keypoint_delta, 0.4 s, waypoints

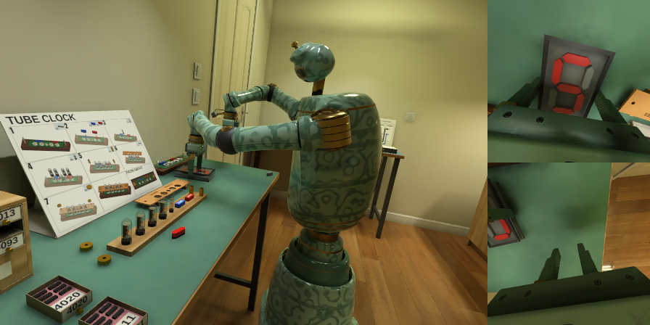R -54 241 1304, -1 100 -1, 15 1 99, 34. L -175 336 1130, 0 100 0, -16 -1 -99, 98. Base. Camera 365, 3 24 97, 99 -11 0

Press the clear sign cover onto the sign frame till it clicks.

R499501500500500501500500501 L499515500503500506501501493 B500500500
